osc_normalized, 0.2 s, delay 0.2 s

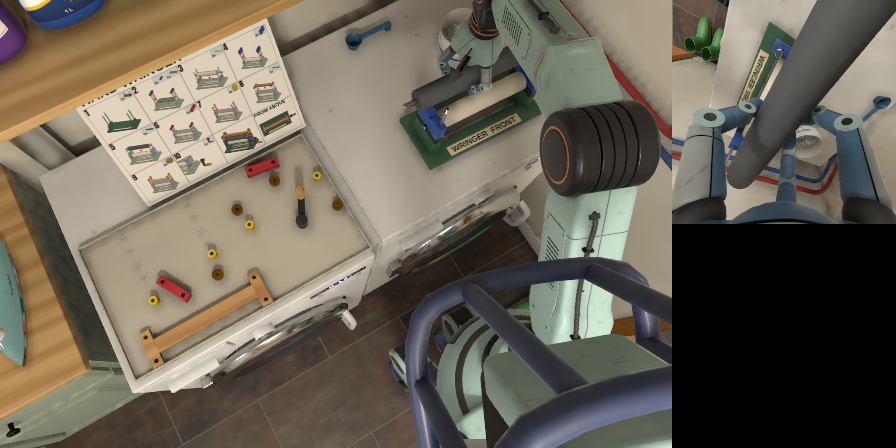R 502 -201 228, 0 0 -100, 100 -5 0, 36, tips 0 -34 147, 15 16 143, -15 16 144. Base. Camera 129 319 1125, 25 -15 -96, -51 -86 0

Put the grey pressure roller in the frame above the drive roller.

[-0.004, -0.084, -0.020, 0.000, 0.000, 0.000, 0.70, 0.000, 0.000, 0.000, 0.000, 0.000, 0.000, 0.000, 0.000, 0.000, 0.000, 0.000, 0.000]
